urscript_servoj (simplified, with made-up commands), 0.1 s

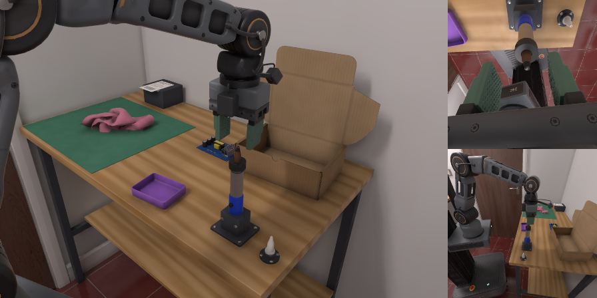R joints 27 16 92 0 72 164, 462 -207 225, 1 0 -100, -20 -98 0, 56. Torso joints 424. Camera -78 -387 510, 82 31 -48, 36 -93 1
servoj([0.4773, 0.2737, 1.6018, 0.0037, 1.2617, 2.8685])
rq_move(103)
set_torso([0.424])

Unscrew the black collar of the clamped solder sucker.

servoj([0.4867, 0.2792, 1.6611, 0.0038, 1.1970, 2.8763])
rq_move(136)
